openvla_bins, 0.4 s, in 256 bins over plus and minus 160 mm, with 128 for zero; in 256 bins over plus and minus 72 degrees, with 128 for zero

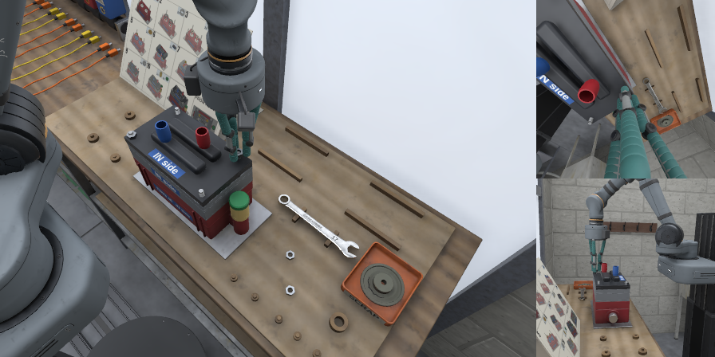R -57 -55 673, -1 59 81, 52 -69 51, 15. Base. Camera 1560, 2 -59 -81

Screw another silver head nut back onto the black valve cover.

128 130 130 128 130 131 0 128 128 128
